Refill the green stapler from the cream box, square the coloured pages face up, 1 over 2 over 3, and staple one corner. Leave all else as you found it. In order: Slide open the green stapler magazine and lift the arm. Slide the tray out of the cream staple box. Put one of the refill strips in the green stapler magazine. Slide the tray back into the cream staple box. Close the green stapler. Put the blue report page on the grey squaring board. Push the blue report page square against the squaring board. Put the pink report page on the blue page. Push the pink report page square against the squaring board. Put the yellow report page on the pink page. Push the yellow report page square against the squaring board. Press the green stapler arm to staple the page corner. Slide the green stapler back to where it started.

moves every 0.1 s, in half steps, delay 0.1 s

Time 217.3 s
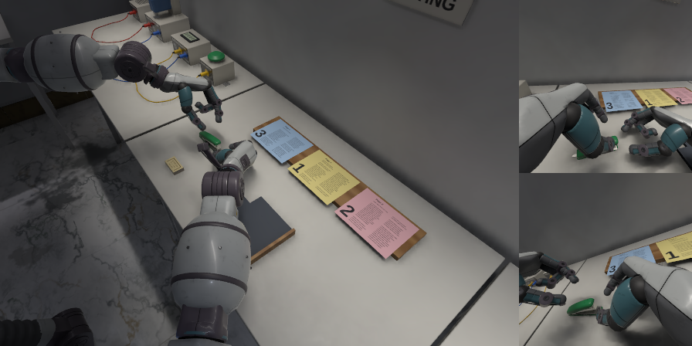C548 R474658413450553568581502558020t521530653i522587654m509554588e472634245 L460646433538582456425500434019t521470653i523415655m509446592e305599427

R545450469497488490500 L522500500518498500500
R547474491496482480500 L542496497530498501500
R551492508493476475500 L552496498536496502500
R552502514493474473500 L552496498536496500500
R552502516493474471500 L550496498536496500500t501499500
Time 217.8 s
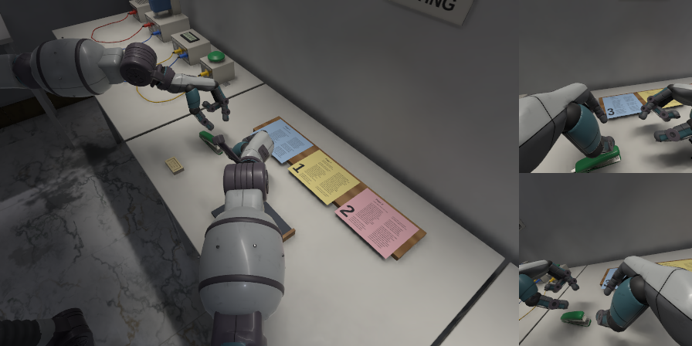C548 R486649409450563559572493569020t521530653i522587654m509554592e491617244 L468645434538589475426513434018t521469653i523415655m509446592e314607424

R550506515493474471500 L548496499538496500500e550538482
R548502515493472471500 L550494496538496500500
R550504515493474471500e559412540 L550496496538496500500
R550504515493474471500e547420543 L550498498536494500500
R550506515493474471500e533434543 L548502497536494500500
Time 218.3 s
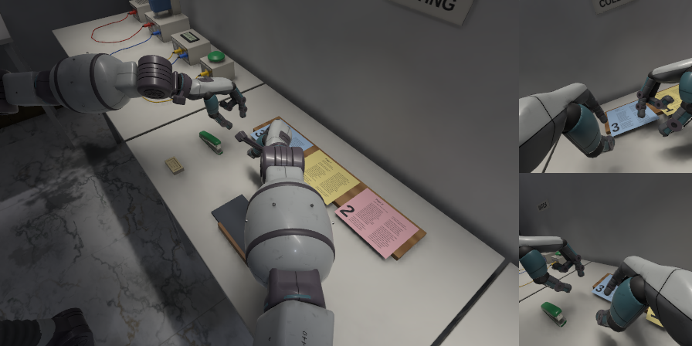C548 R499652412456579544551481584020t521530653i522587654m509554592e507596254 L481644435538592507428534440017t522468653i523415655m509446592e328617418

R548504515493474471500 L547504491534496500500
R546504515493474471500 L544512483528498501500
R544506515493474471500 L539526471
R546506515493474471500 L534536464
R544504515495474470500 L534540458502500498500e531530468
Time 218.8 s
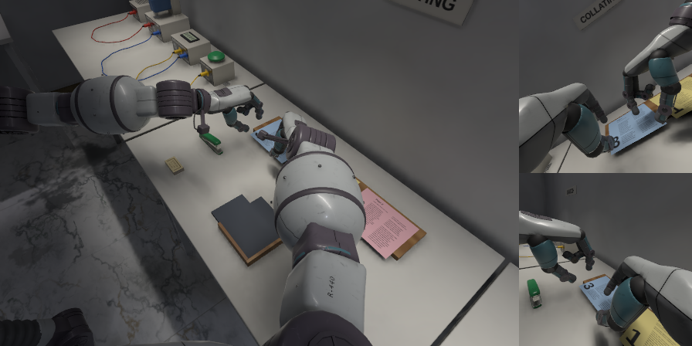C548 R512654415470591530524477594020t521530653i522587654m509554592e509588265 L493648432537589527429546447017t522468653i523415655m509446592e340625410

R544506513495474470500 L528536461
R544508513493474471500 L516522478
R546504515492474469500 L505506493
R544504515492474469500
R538510512493478475500e495484541
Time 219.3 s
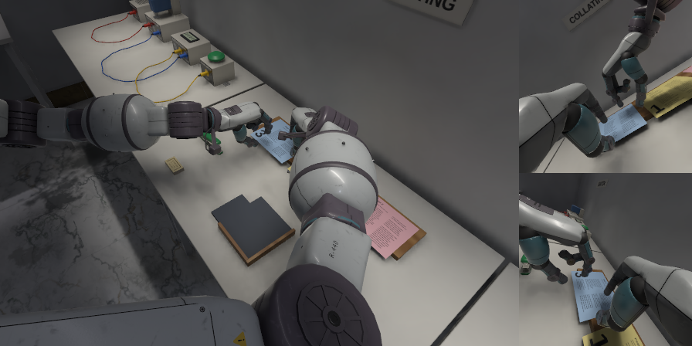C548 R525655419490597520494479598020t521530653i522587654m509554592e508586276 L498654426538588528429547447017t522468653i523415655m509446592e343629406

R523506505496488484500
hold
hold
R500498500500500500500
hold
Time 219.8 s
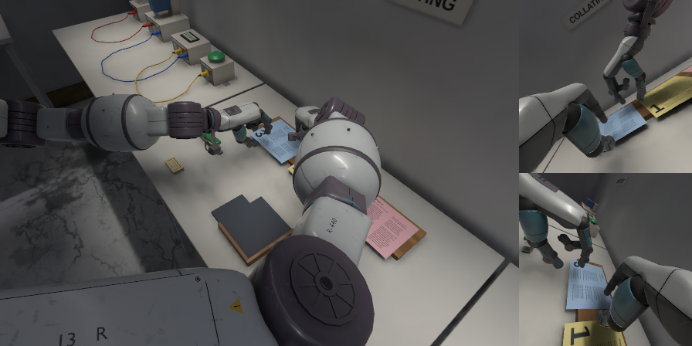C548 R529657419497599517485483597020t521530653i522587654m509554592e508584279 L498654425538588528429547447017t522468653i523415655m509446592e343629406

hold
hold
hold
Rt510504501i500505501m499500503
Rt541523495i501534498m499502524
Rt561547479i507567484m496544558
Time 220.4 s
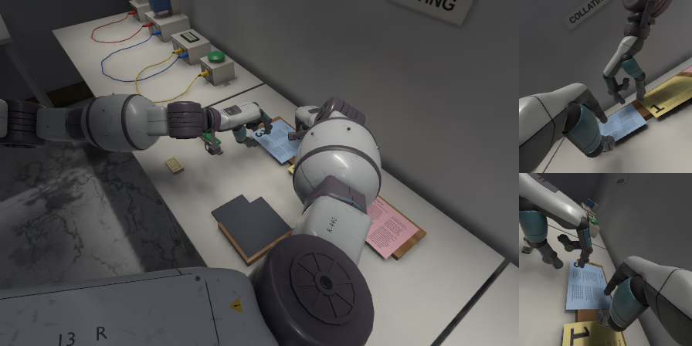C548 R529656420497599517484483597020t528532653i522591655m508554595e508584279 L498654426538588528429547447017t522468653i523415655m509446592e343629406

Rt552566458i510570474m497610546
Rt516572447i511553468m499627503
Rt487555457i509525480
Rt492523479i505509492
Rt494505497i503499501m501502498
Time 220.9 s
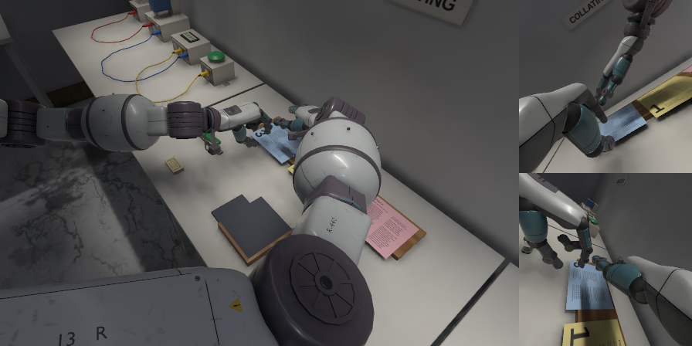C548 R529656420497599517484483597037t580623595i536675622m506685631e508584279 L498654426538588528429547447017t522468653i523415655m509446592e343629406

Rt494495509i503489511m500465522
Rt487485519i503477519m501396517
Rt477478520i503474519m501373465
Rt474479513i502480513m501410430
Rt480487507i501486507m501469442
